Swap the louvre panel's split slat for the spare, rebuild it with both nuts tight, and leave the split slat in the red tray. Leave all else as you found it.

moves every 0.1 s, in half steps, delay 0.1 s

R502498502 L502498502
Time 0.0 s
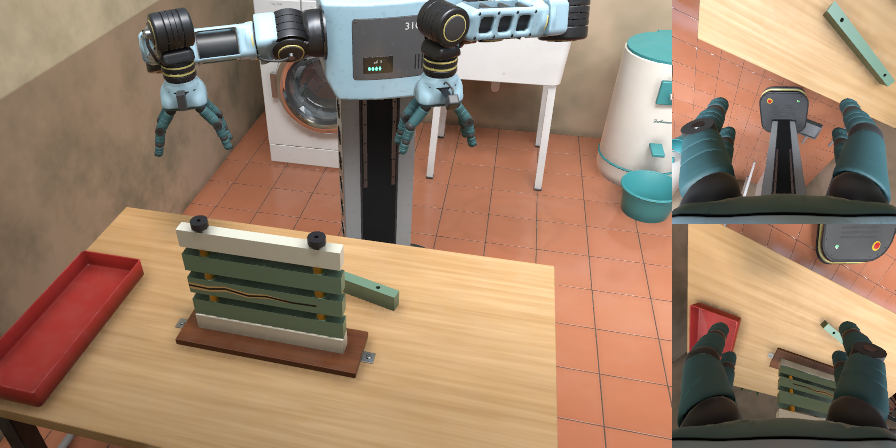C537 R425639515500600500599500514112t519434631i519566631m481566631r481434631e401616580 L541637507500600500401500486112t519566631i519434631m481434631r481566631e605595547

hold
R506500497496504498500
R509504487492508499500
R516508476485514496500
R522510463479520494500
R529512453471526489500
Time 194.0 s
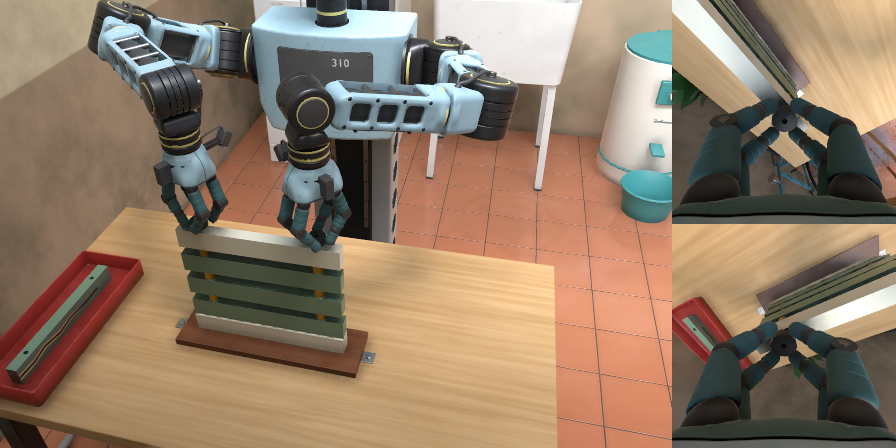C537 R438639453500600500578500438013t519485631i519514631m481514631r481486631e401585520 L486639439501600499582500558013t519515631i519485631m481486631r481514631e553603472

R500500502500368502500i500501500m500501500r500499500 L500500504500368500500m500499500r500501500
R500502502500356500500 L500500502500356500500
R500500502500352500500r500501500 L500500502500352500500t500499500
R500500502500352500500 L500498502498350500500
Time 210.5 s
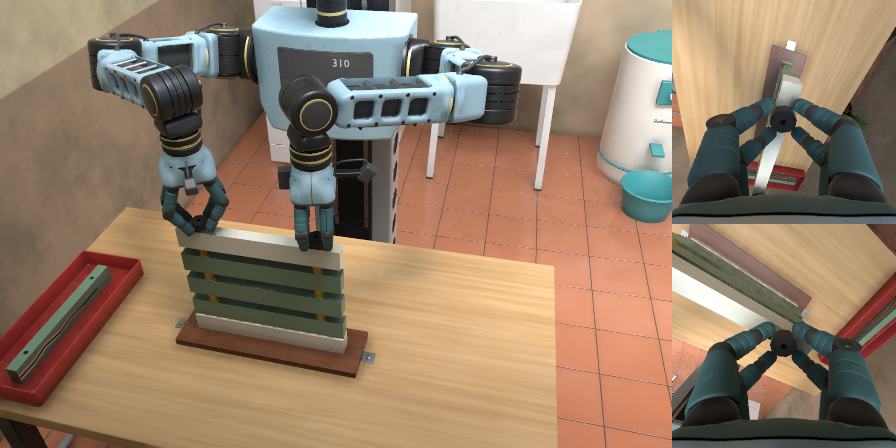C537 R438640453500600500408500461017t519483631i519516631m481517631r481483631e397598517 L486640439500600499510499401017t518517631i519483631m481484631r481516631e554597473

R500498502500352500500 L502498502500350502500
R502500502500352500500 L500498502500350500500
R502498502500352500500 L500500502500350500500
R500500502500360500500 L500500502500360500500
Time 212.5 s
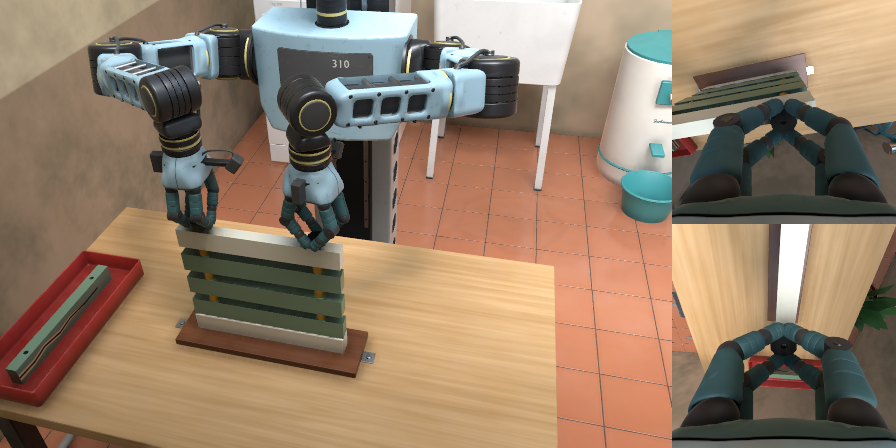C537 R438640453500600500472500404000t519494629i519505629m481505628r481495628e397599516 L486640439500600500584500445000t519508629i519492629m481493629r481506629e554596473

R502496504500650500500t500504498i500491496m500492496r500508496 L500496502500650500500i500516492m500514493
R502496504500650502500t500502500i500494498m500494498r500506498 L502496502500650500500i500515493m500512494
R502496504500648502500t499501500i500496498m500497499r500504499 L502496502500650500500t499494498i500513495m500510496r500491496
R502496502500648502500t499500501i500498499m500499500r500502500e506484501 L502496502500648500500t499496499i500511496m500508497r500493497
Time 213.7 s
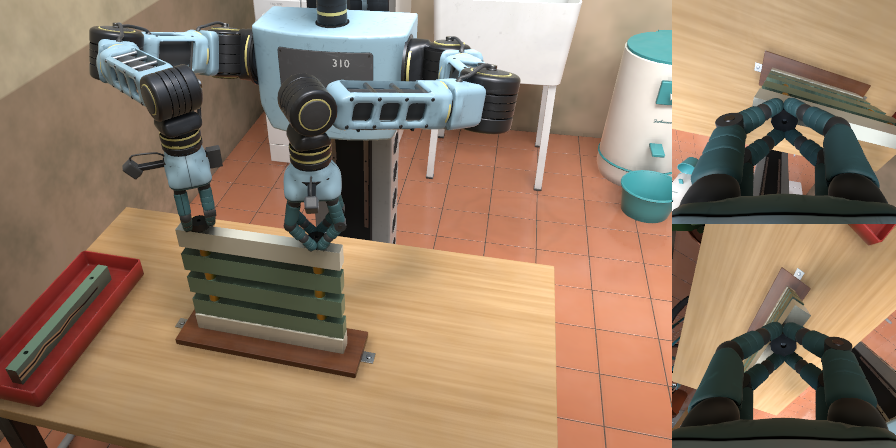C537 R438640453500600500492500600000t519491630i519507630m481508630r481493630e398594518 L486640439500600500402500522000t519507630i519492631m481494630r481508630e553601472

R500498502500648500500 L500498502500648500500t499502501m500497501
R500498502500650500500 L500500502500648500500t500500501i500502500m500498501r500498500
R500498502500650500500t499501501i500500501m500498500r500499501 L500500502500650500500i500502500r500498500
R500498502500650500500 L500500502500650500500
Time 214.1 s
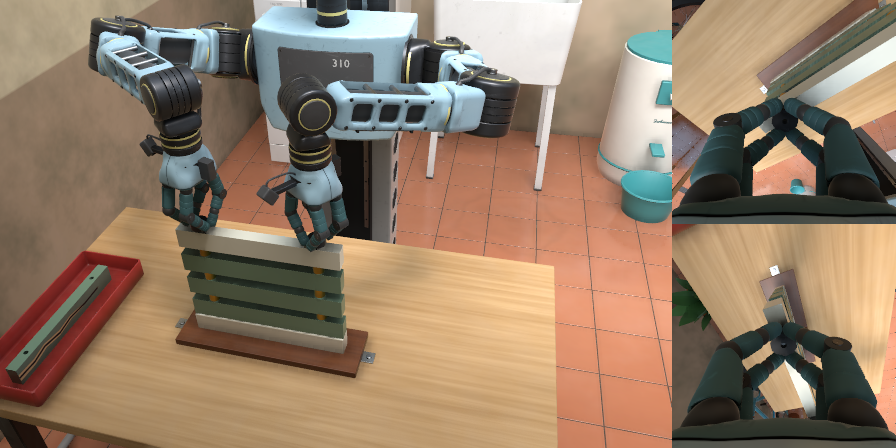C537 R438640453500600500563500577000t519490630i519507630m481509631r481493630e399591519 L486640439500600500445500583000t519507630i519491630m481494629r481510631e553602472

R500498502500650500500r500498501 L500500502500650500500
R500498502500650500500i500502500 L500500502502650500500m500497501
R500500502502650500500t500501499i500502500e512480503 L500498502502650500500t499502501
R500500502500642500500r500497501 L500498502502642500500
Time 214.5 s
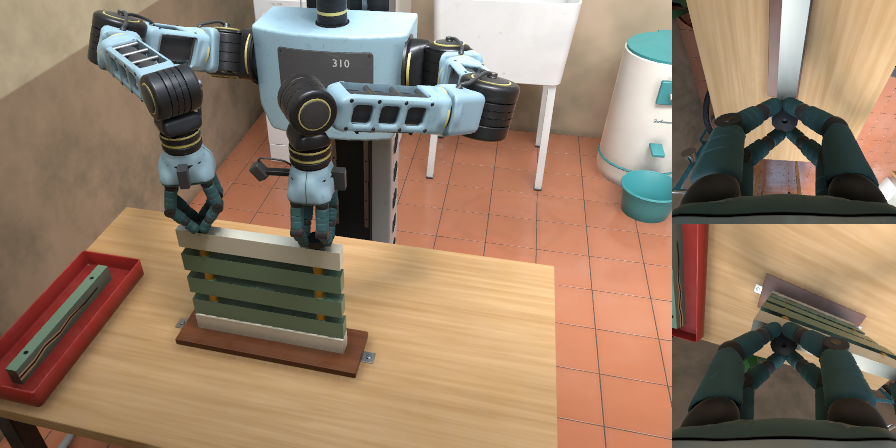C537 R438640453500600500600500500000t518490632i519506630m481509631r481494630e399589519 L486640439500600500530500595000t520506630i519490631m481495629r481510631e553604471

R500498502500600500500 L502498504500602500500
R500498502500554500500
hold
Li500503499
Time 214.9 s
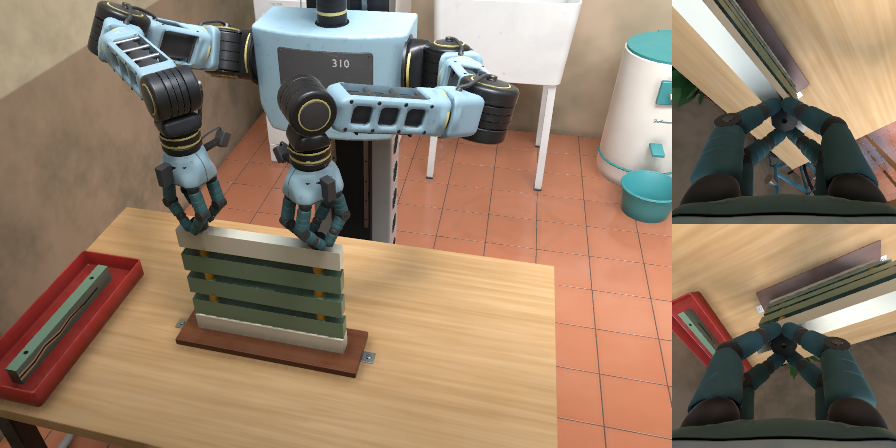C537 R438640453500600500580500440000t519490631i519505630m481509632r481495630e401586520 L486640439500600500582500558000t520505630i519490631m481495629r481510631e553604471

L500498502500502500500
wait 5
R500496504
hold
hold
Rm500498499r500497501 L502498504498502500500t499504501i500502499m500496502r500498499
R500496502502502498500t500501500i500501500m500499500r500499500 L502498504498502498500t499510501i500496500m500490502r500504500
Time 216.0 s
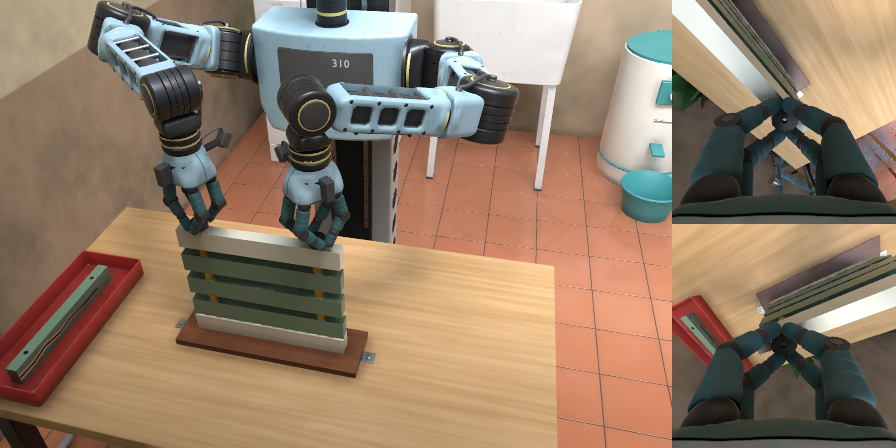C537 R438640453500600500579500438000t519490631i519506630m481510632r481495630e401585520 L486640439500600500582500557000t520505630i519490631m481495629r481510631e553604471

R500496502502502500500t500499500m500501500 Lt499522502i500484501m500478503r500516501
R500492502500502500500t500496500i500503500m500503500r500496500 L502494502500500500500t499529501i500476500m500471502r500524500
R500476504t500494500i500506500m500505500r500494501 L500480502t499524500i500478500m500474501r500522500
R501458506498498500500t500483500i500522501m500518499r500478501 L502462504t499513499i500486499m500485499r500514499
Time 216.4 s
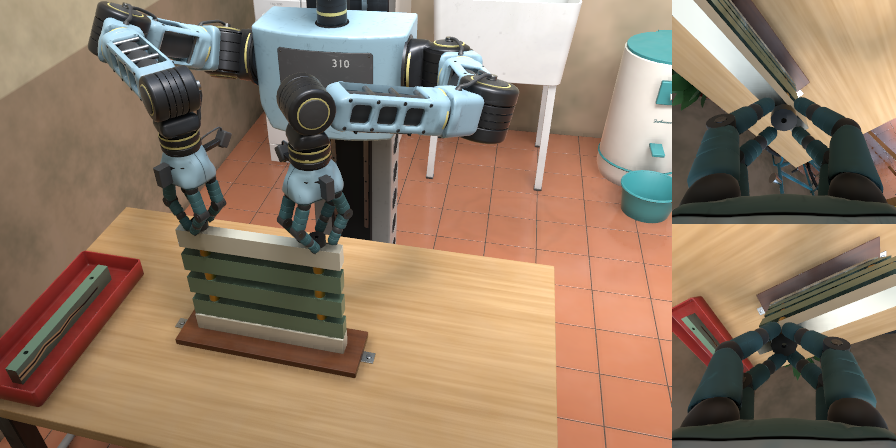C537 R438640453500600501578500438002t519488631i519506630m481511632r481495629e401585520 L486639439501600500583500556037t519527632i519474632m481475632r481526632e553604471

R494442519498488500500t500477500i500535499m500526499r500464500 L512448517500488500500e505466508
R488442534500472500500t500481500i500528500m500521499r500472500 L523442528500472500500t500501500m500498500e521454512
R479448552500446500500i500515500r500485500 L540446540500444500500m500499500e544450517
R477454567500422500500t500497500i500503501m500504500 L553452547500422500500e559452522
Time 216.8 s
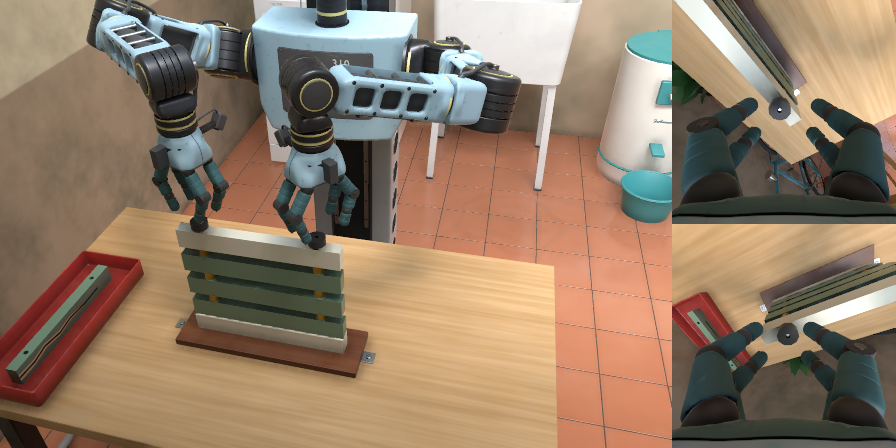C537 R436631456501600500584500446053t519466631i519535630m481533631r481465630e398582524 L488631442500600500577500564055t518536631i519465631m481465631r481535631e556597473

R476462575500414500500i500499501m500501500r500501501 L562462550500414500500e567460525
R478466573500418500500 L561466548502420500500e565460529
R481474564500440502500 L555474540502440500500e555470526
R483480552502462502500 L544478534502462500500e543480522
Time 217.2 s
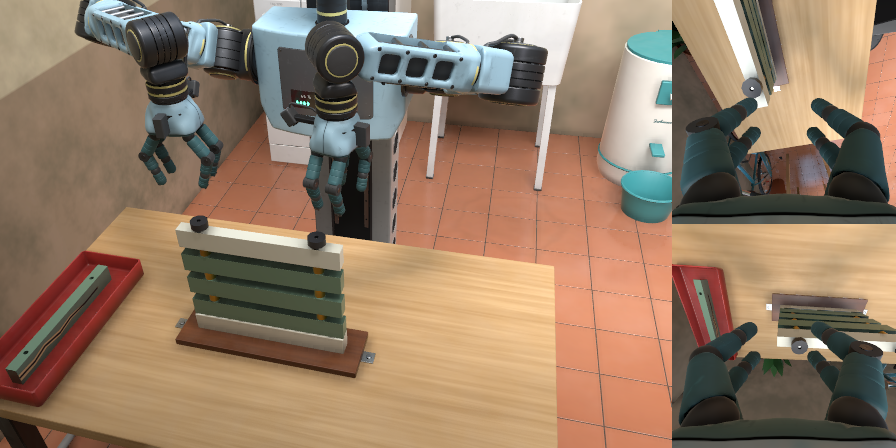C537 R433625466501600499599499486055t519465631i519536631m481536631r481464631e392582531 L497625449500600499544501590055t519536631i519465631m481465631r481535631e565591477

R490488533 L528488521
L513494511502492500500
hold
hold
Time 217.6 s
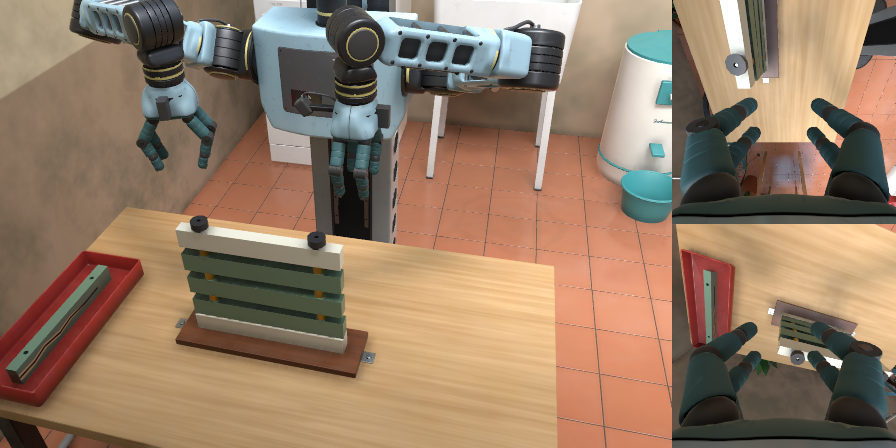C537 R430622473500600500600500502055t519465631i519536631m481536631r481465631e388582535 L503622453500600500528500596055t519536631i519465631m481464631r481535631e571589480

R500500502500500500500
hold
hold
hold
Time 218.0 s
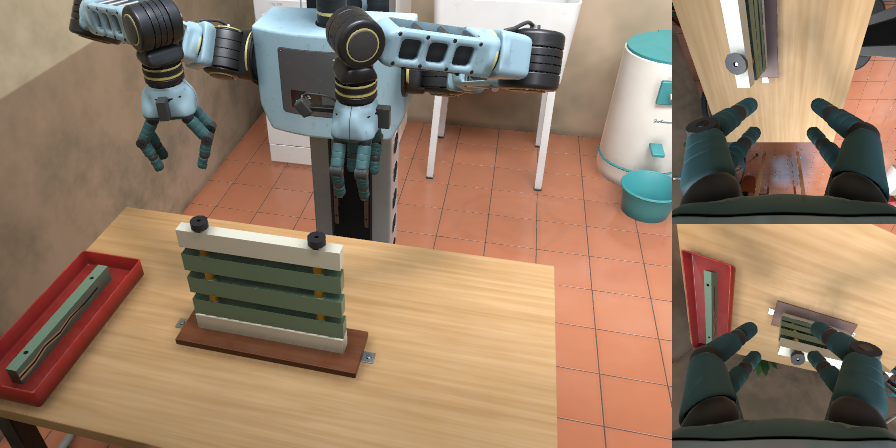C537 R430622473500600500600500502055t519465631i519536631m481536631r481465631e388582535 L503622453500600500527500596055t519536631i519465631m481464631r481535631e571589480

L500500504
hold
hold
hold
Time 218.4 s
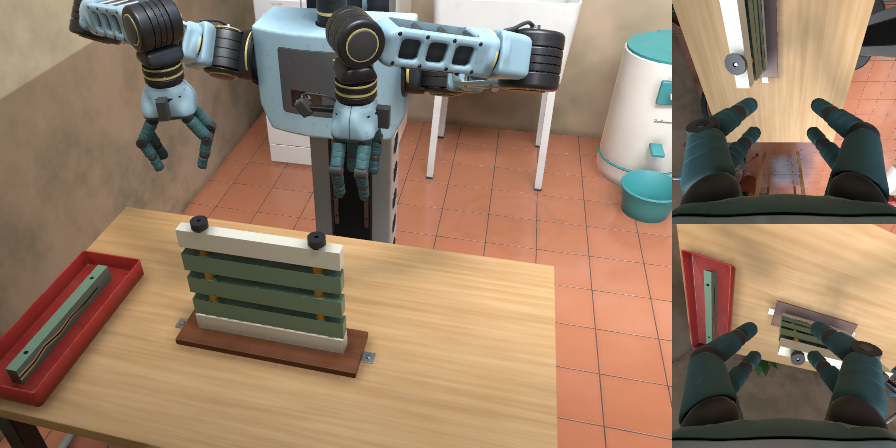C537 R430622473500600500600500502055t519465631i519536631m481536631r481465631e388582535 L503623453500600500527500596055t519536631i519465631m481464631r481535631e571589480

hold
hold
hold
hold
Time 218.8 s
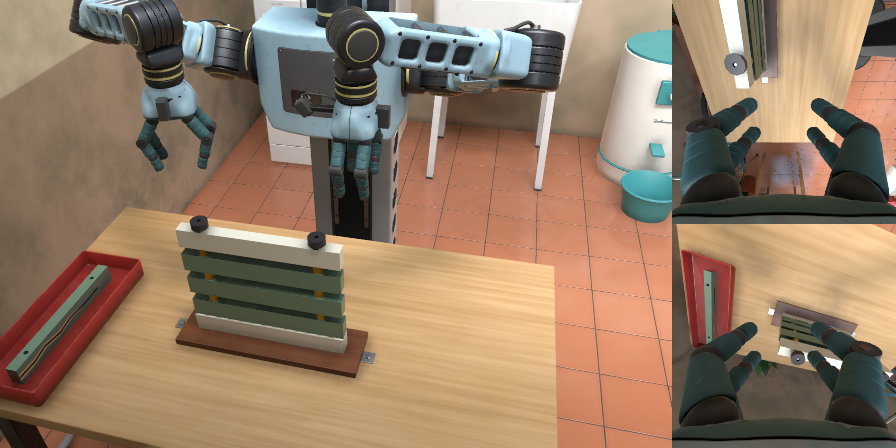C537 R430622473500600500600500502055t519465631i519536631m481536631r481465631e388582535 L503623453500600500527500596055t519536631i519465631m481464631r481535631e571589480

done
